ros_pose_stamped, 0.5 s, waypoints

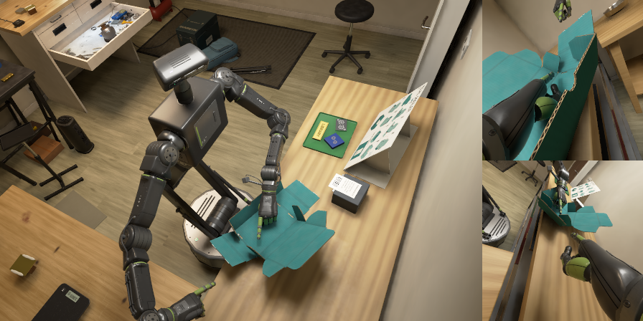R 375 -592 953, 14 9 -99, 33 93 13, 0, tips 31 83 87, 27 144 97, 5 40 64, -10 38 59, -22 38 54. L 413 -164 844, 10 -29 -95, -34 89 -31, 0, tips 29 -85 80, 27 -145 96, 6 -40 64, -10 -38 58, -22 -38 54. Base. Camera 751 -705 2138, -36 49 -79, 87 47 -11
right_pose: {position: {x: 0.3748, y: -0.5923, z: 0.9530}, orientation: {x: 0.171, y: 0.982, z: 0.056, w: 0.062}}
right_gripper: {position: 0.0000}
right_thumb: {thumb_x: 0.0305, thumb_y: 0.0828, thumb_z: 0.0870}
right_index: {index_x: 0.0270, index_y: 0.1435, index_z: 0.0971}
right_middle: {middle_x: 0.0054, middle_y: 0.0403, middle_z: 0.0642}
right_ring: {ring_x: -0.0102, ring_y: 0.0379, ring_z: 0.0589}
right_little: {little_x: -0.0223, little_y: 0.0376, little_z: 0.0544}
left_pose: {position: {x: 0.4125, y: -0.1637, z: 0.8442}, orientation: {x: -0.180, y: 0.971, z: -0.156, w: 0.022}}
left_gripper: {position: 0.0000}
left_thumb: {thumb_x: 0.0291, thumb_y: -0.0848, thumb_z: 0.0804}
left_index: {index_x: 0.0270, index_y: -0.1447, index_z: 0.0957}
left_middle: {middle_x: 0.0060, middle_y: -0.0403, middle_z: 0.0643}
left_ring: {ring_x: -0.0104, ring_y: -0.0377, ring_z: 0.0585}
left_little: {little_x: -0.0221, little_y: -0.0378, little_z: 0.0544}
base: {forward: 0.0000, left: 0.0000, turn_left: 0.000}

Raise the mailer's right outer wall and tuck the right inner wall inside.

right_pose: {position: {x: 0.3748, y: -0.5923, z: 0.9529}, orientation: {x: 0.171, y: 0.982, z: 0.057, w: 0.062}}
right_gripper: {position: 0.0960}
right_thumb: {thumb_x: 0.0155, thumb_y: -0.0118, thumb_z: 0.1236}
right_index: {index_x: 0.0240, index_y: 0.1062, index_z: 0.1241}
right_middle: {middle_x: 0.0062, middle_y: 0.1001, middle_z: 0.1250}
right_ring: {ring_x: -0.0102, ring_y: 0.0399, ring_z: 0.0653}
right_little: {little_x: -0.0213, little_y: 0.0386, little_z: 0.0574}
left_pose: {position: {x: 0.4125, y: -0.1638, z: 0.8441}, orientation: {x: -0.180, y: 0.971, z: -0.156, w: 0.022}}
left_thumb: {thumb_x: 0.0291, thumb_y: -0.0849, thumb_z: 0.0804}
left_index: {index_x: 0.0273, index_y: -0.1459, index_z: 0.0940}
left_middle: {middle_x: 0.0060, middle_y: -0.0403, middle_z: 0.0644}
left_ring: {ring_x: -0.0104, ring_y: -0.0378, ring_z: 0.0582}
left_little: {little_x: -0.0219, little_y: -0.0378, little_z: 0.0544}
